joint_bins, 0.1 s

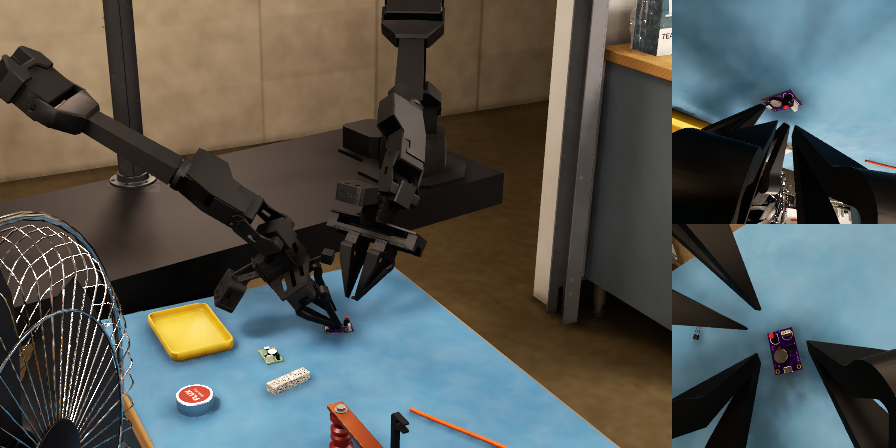R joints 48 41 79 22 30 148, 443 5 25, 21 51 -83, 90 -44 -4, 40. L joints 41 33 92 43 28 -64, 445 45 53, 19 -60 -78, 95 32 -1, 14. Camera 1478 -709 698, -75 53 -39, 58 82 0

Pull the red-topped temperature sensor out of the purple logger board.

128 129 128 129 126 127 155 129 130 128 129 127 128 53
